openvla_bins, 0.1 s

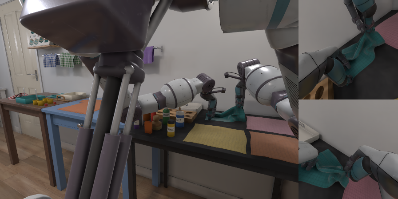R 543 28 970, 3 97 23, 47 -22 85, 0, tips 22 51 152, 31 68 154, 6 64 153. L 388 103 1013, 2 98 21, -52 19 -83, 26, tips 21 -35 153, 30 -81 155, 6 -81 154. Base. Camera 1120, -1 -98 -21

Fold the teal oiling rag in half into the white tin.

128 128 128 128 128 128 0 128 128 128 128 128 128 128 128 128 128 130 128 128 128 128 56 128 128 128 128 128 128 128 128 128 128 128 128
